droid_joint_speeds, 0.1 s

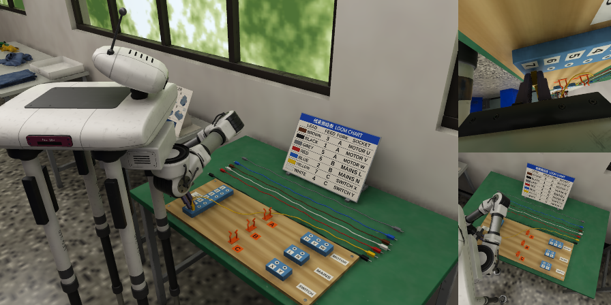R joints -58 103 -121 123 -70 94 32, 221 255 59, 54 -45 -71, 64 77 0, 12. Torso joints 674. Base. Camera 608 -1119 1080, -13 87 -48, 99 12 -5

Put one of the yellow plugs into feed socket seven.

[0.01, -0.01, 0.00, -0.02, 0.02, 0.00, 0.01, 0.76, 0.001, 0.000, 0.000, 0.00]
